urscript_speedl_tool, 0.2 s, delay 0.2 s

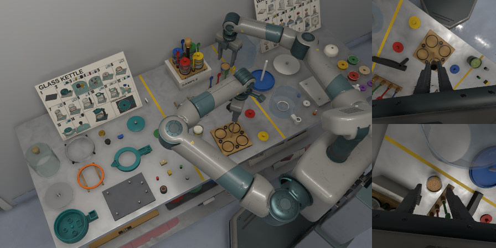R 204 1410 1228, 0 100 -1, 78 0 -62, 66. L 212 1309 821, 0 100 0, -34 0 -94, 16. Base. Camera 2291, 0 86 51, 100 0 0

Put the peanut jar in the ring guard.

speedl(in_tool([0.000, 0.000, 0.000, 0.00, 0.00, 0.00]), a=5) # right
rq_move(124) # right
speedl(in_tool([-0.002, -0.002, 0.020, 0.00, 0.00, 0.00]), a=5) # left
rq_move(238) # left
set_base([0.000, 0.000, 0.00])
